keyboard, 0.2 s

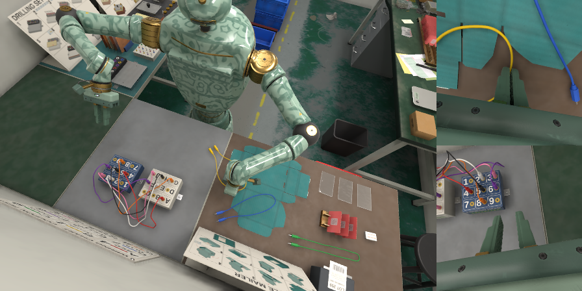R -413 684 441, -17 79 -59, -96 0 27, 22. L 110 863 231, 0 100 0, -35 0 -94, 2. Base. Camera 875, 5 89 45, 100 -6 0

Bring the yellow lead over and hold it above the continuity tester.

L> r12 w2 x2
